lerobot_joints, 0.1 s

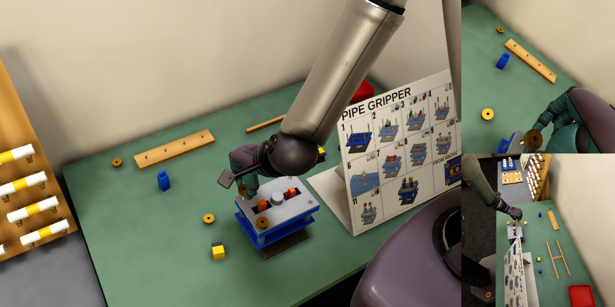R joints 15 49 35 129 49 -46 -39, 448 86 149, -1 0 -100, 98 -18 -1, 10, tips 15 29 124, 15 63 125, 7 45 63, -10 43 56, -22 42 50. Torso joints 825. Camera 64 433 807, 53 -43 -73, -63 -78 0
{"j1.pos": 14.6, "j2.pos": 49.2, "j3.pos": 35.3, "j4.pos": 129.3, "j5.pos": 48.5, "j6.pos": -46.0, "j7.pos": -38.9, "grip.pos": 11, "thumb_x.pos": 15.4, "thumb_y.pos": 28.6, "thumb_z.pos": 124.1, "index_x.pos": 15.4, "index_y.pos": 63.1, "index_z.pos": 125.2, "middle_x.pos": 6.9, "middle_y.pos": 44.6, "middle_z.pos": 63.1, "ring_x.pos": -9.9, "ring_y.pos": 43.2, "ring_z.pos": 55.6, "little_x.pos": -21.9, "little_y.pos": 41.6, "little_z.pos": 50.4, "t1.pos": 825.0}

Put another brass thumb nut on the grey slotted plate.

{"j1.pos": 14.4, "j2.pos": 50.7, "j3.pos": 34.8, "j4.pos": 128.7, "j5.pos": 47.5, "j6.pos": -46.4, "j7.pos": -38.4, "grip.pos": 0, "thumb_x.pos": 16.0, "thumb_y.pos": 38.6, "thumb_z.pos": 121.6, "index_x.pos": 16.9, "index_y.pos": 53.4, "index_z.pos": 122.3, "middle_x.pos": 6.9, "middle_y.pos": 44.7, "middle_z.pos": 63.1, "ring_x.pos": -9.9, "ring_y.pos": 42.7, "ring_z.pos": 55.9, "little_x.pos": -21.5, "little_y.pos": 41.6, "little_z.pos": 50.4, "t1.pos": 825.0}
